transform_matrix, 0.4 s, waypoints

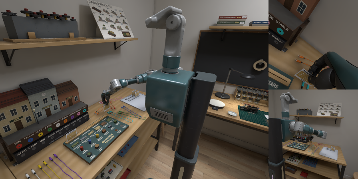R 582 -118 121, 2 -3 -100, 100 -5 3, 0, tips 15 40 125, 24 52 126, 7 52 126, -10 41 58, -22 41 53. Base. Camera -114 581 680, 48 -78 -40, -85 -53 2
matrix: 0.050 0.998 0.023 0.582 0.998 -0.050 -0.033 -0.118 -0.031 0.025 -0.999 0.121; gripper: 0.000; thumb: 0.015 0.040 0.125; index: 0.024 0.052 0.126; middle: 0.007 0.052 0.126; ring: -0.010 0.041 0.058; little: -0.022 0.041 0.053
base: 0.000 0.000 0.000

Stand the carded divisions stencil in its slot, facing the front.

matrix: 0.011 0.999 0.035 0.572 0.999 -0.009 -0.044 0.032 -0.044 0.036 -0.998 0.126; gripper: 0.001; thumb: 0.016 0.048 0.122; index: 0.023 0.049 0.124; middle: 0.006 0.048 0.124; little: -0.021 0.041 0.053
